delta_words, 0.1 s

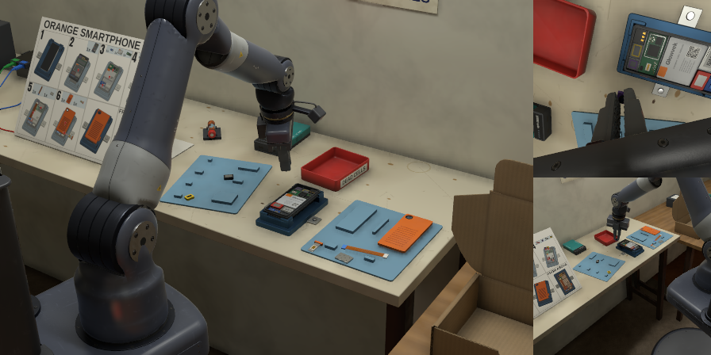R 8 878 1635, 9 98 18, -8 19 -98, 8. Camera 963, -2 49 87, 100 4 0

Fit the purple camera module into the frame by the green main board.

R right 24 down 13 near 12 tipnear 9 tipleft 4
